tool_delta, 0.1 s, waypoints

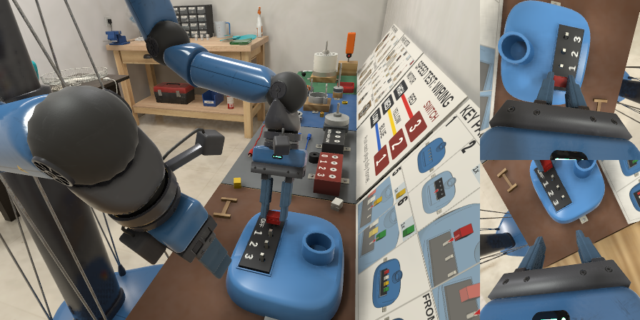R -66 293 282, 25 91 33, 79 0 -61, 61. L 49 367 447, -13 91 -39, -95 0 32, 25. Base. Camera 443, -2 49 87, 100 5 0

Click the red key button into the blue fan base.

R500499500500500500500 L497500507500500500488 B500500500
